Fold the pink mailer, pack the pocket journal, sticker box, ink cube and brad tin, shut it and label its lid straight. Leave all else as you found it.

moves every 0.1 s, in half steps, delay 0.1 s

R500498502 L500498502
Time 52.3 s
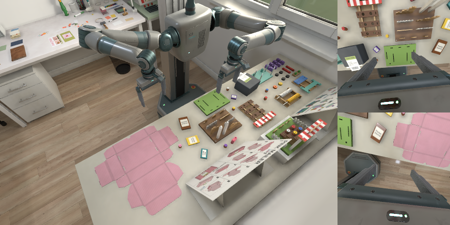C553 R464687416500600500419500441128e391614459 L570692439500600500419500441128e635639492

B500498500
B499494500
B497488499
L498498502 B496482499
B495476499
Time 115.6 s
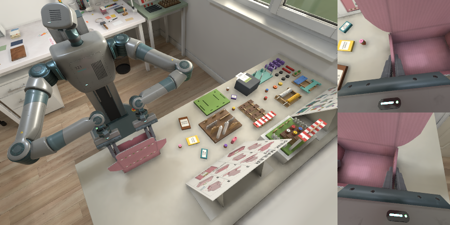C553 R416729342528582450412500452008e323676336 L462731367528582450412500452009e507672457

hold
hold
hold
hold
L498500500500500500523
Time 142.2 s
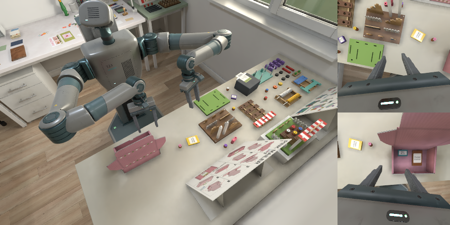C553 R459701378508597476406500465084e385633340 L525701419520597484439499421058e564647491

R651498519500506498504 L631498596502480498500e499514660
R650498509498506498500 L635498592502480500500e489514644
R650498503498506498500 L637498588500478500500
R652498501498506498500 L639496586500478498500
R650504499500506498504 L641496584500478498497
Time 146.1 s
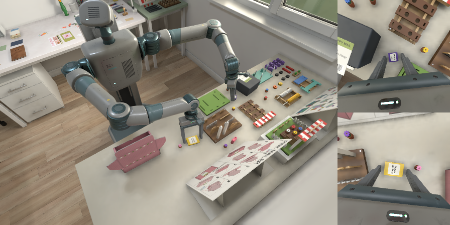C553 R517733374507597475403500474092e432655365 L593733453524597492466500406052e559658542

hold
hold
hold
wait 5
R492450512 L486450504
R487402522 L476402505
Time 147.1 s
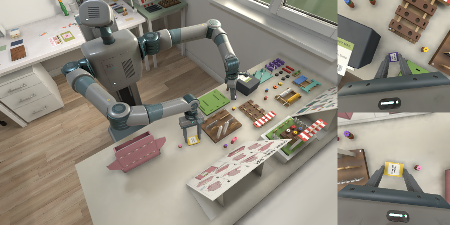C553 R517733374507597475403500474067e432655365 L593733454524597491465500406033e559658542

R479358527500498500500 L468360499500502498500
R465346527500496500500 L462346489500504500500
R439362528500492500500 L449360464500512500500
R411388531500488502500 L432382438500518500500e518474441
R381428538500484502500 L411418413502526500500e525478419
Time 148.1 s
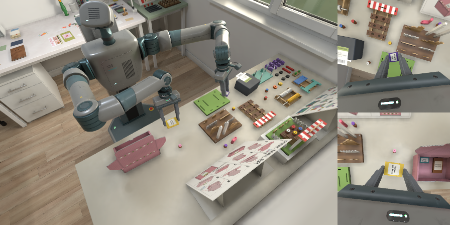C553 R485701385511596476408501460067e411633352 L567700431522597486444501417033e563650525

R344488445502486504500 L380490384500536502500
R348488433502488504500 L382490382498536500500
R350486429500488502500e330500451 L382490382498536500500
R350486429500490502500e325502461 L382488384498534500500
R350486429500490502500e317506472 L382488384500534502500
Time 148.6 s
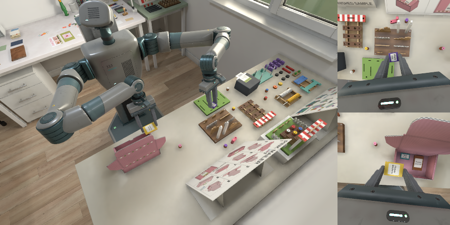C553 R456698374513597478412501452067e383633340 L545698408518597482426501433033e565647500

R358486430500490502500e323512484 L386488390500534502500
R394490449500492502500 L415490419
R437492470 L449494454498514500500
R474496491 L479496483
hold
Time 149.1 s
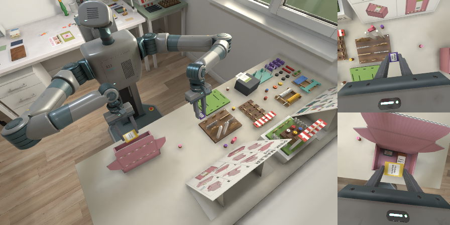C553 R434697364514597479415501447067e353634336 L528697391514597479416501446033e561645478

hold
hold
hold
B494495499
B483486496
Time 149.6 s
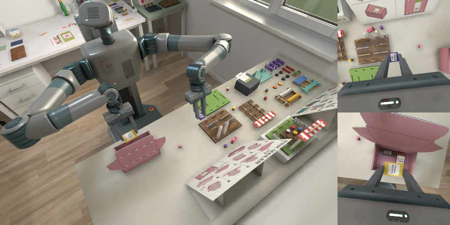C553 R434696364513597478415500447067e352634336 L528697391514597478416500446033e561645477

B470477493
B460470490
B454465489
B452463488
B454465489
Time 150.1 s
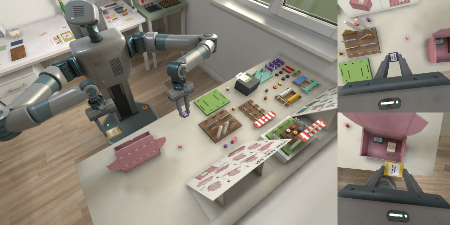C553 R408696371513597478414500450067e329634345 L503696395513597478414500449033e542645480

B461470490
B470477492
B482486495
hold
hold
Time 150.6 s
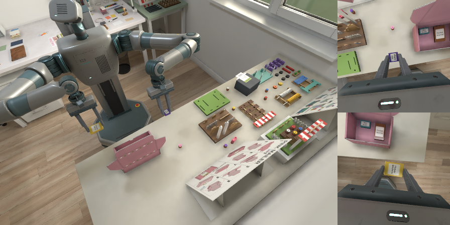C553 R386696378513597477412500452067e303634355 L481696399513597478413501451033e520645483

hold
hold
hold
hold
hold
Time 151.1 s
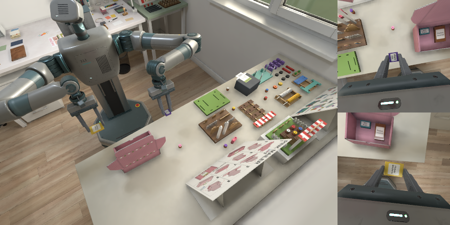C553 R387696378512597477412500452067e303634355 L482697399513597478413500452033e520645484

hold
hold
hold
R533504479 L496510504
R569510458 L496522506
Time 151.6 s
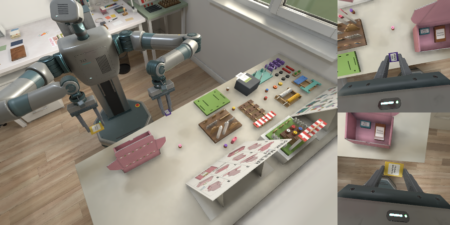C553 R387696377512597477412500452067e303634355 L482697399513597478413500451033e520645484

R600516439 L496524506500502500500
R614520430
R618520428 L498506502
R616522428e592518501 L498500502
R616528428
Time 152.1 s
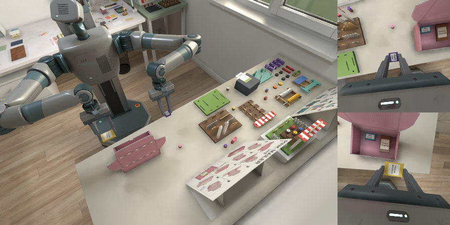C553 R406700366511597479412500452067e316637354 L482700400512597478412500452033e521647484

R614536428
R612546430
R604550435
R575540452
hold
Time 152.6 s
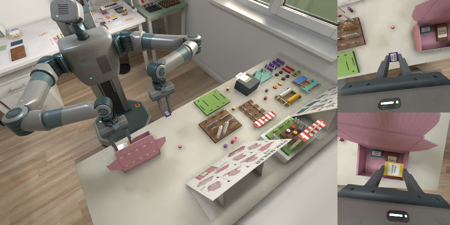C553 R428708352511597479412500452067e334642355 L482700400512597478412500452033e521647484

hold
hold
R500498500498500498500
hold
hold
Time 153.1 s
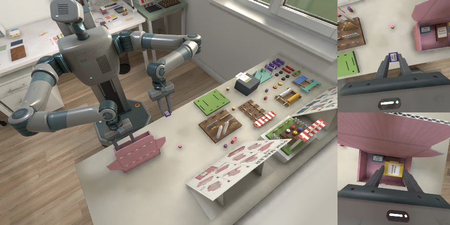C553 R431710350512597477412500452067e339644356 L482700400512597478412500452033e521647484

R502532494
R506564490500498500500
R506596488
R504602492
R500584496
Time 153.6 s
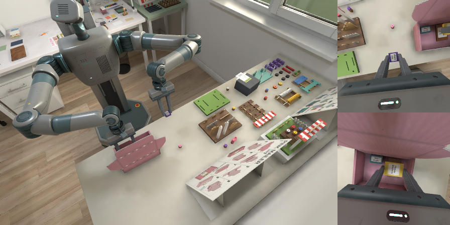C553 R432720348512597477412500452067e340649356 L482700400512597478412500452033e521647484

R498558500
R498530502
hold
hold
hold
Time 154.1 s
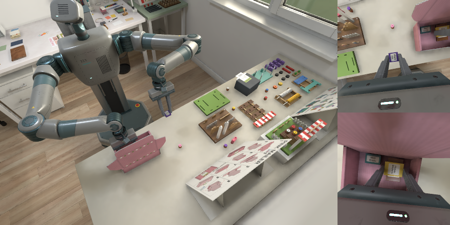C553 R433729348513597477413500452067e340655356 L482700400512597478412500452033e521647484

hold
R498498500500500500514
R498498500500500500510
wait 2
R496490502
R496452502
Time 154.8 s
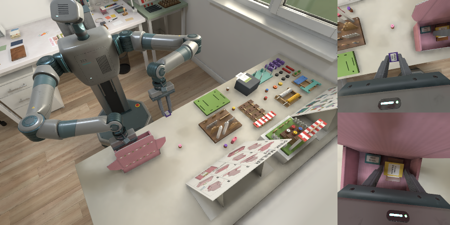C553 R433729348512597477413500452077e340656356 L482700400512597478412500452033e521647484

R492408504
R470382505
R442380506
R404408499
R376434492 L492498496
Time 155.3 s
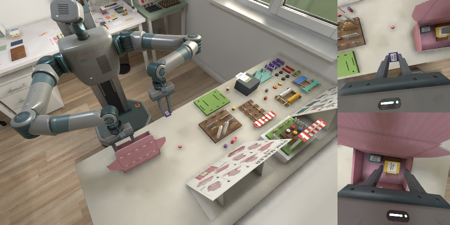C553 R428713349513596477413500451077e333645355 L482700400512597478412500452033e521647484

R358456486 L469506469
R349466483 L440514438
R347472483e354486503 L417522413
R345474481 L407526401
R345472483 L403526397
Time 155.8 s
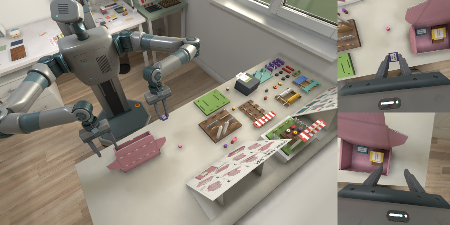C553 R404705346513596477413500451077e311642353 L475702393512597478412500452033e517648475

R353472485 L403526397
R392478489 L403528397
L407534401
L427558414
L452586431
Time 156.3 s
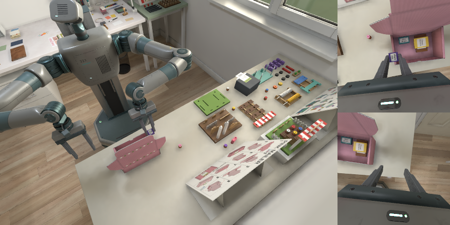C553 R379700343513596477413501451077e286641357 L457708372513597478412501452033e504650451

R498498502 L475614457
L489624478496500500500
L498602492
L502570500
L502534502
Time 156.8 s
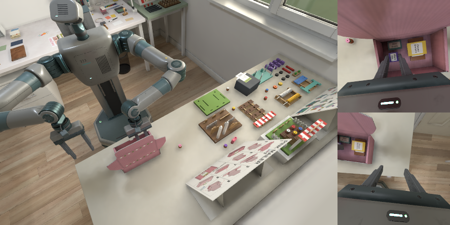C553 R378700343513597477413500451077e285641357 L450728363513597478412500452033e497661443

hold
hold
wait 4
R502498504 L502500502
L504500504
hold
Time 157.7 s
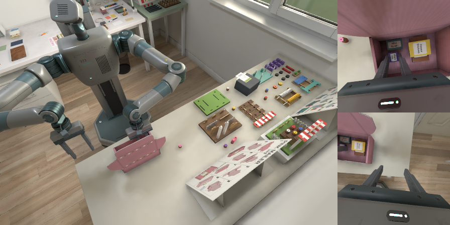C553 R379700343513597477413500452077e286641357 L451732363513596477412500452033e497664444

hold
hold
hold
R534466509506526498490 L500500502500500500514
R567434516512554494479 L500492502500500500509
R595406523516574492500 L500454504
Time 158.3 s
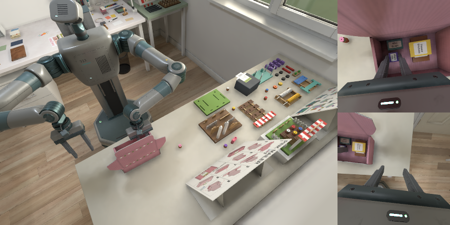C553 R380699343512597478410501457057e287641357 L451732363513597477412500452042e497664444

R605394527518584491490e628432494 L500406506500498502500
R607390529518586489500e630428502 L502368514500490502500
R607392527518588489494e628428510 L507354524500478506497
R607402521516588492500 L519368535500458510500
R604414509516588493500 L533388541502440514500
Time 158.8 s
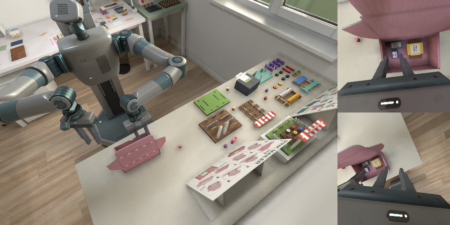C553 R400679348507599485401509512040e310628356 L451713365512597478416499447039e498655444

R600432495516588495500 L543408545503428518500
R595448481516588497500 L549418544503420520496
R591460471516588499500 L551422542503418520500e523464533
R589470461516586501500 L549428538503418520500e519464529
R586484447512574502500 L547434527503422518500
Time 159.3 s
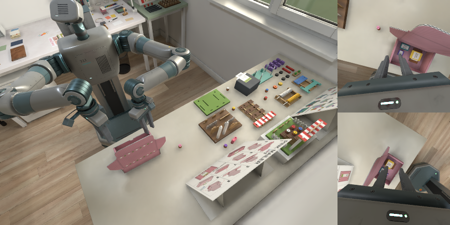C553 R420667345502600494425505566040e334620360 L460696373510598485451491413035e502646450

R582498433510560500500 L542444513505426516500
R564508438506542500500 L542452495506426514500
R539508459 L539458479508424512500e479464483
L539462465510420512500e469454475
R502500492 L541464455510418512500e459456461
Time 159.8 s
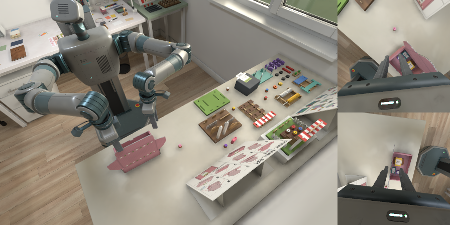C553 R433667335500600501451499587040e357620368 L469686373505600492501492400035e503639453

L540478437508424510500
L541500419508434508500
L534514425504452506500
L520514447
hold
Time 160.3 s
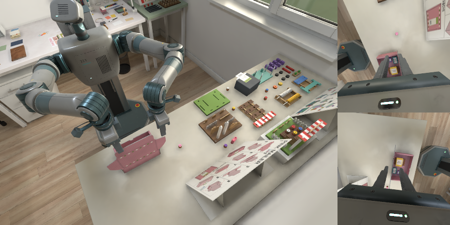C553 R434667334500600500452500588040e358620368 L477684360500600500546501411035e494634443

hold
hold
hold
hold
hold
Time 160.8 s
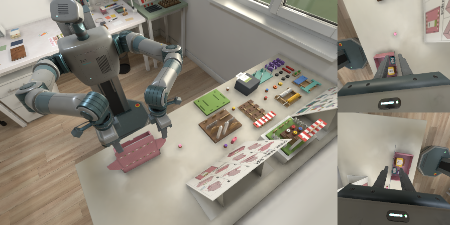C553 R434667334500600500452500588040e358620368 L478685358500600500548500412035e492635441

hold
R494500504 L496498500
hold
R494500502
L496498502
hold
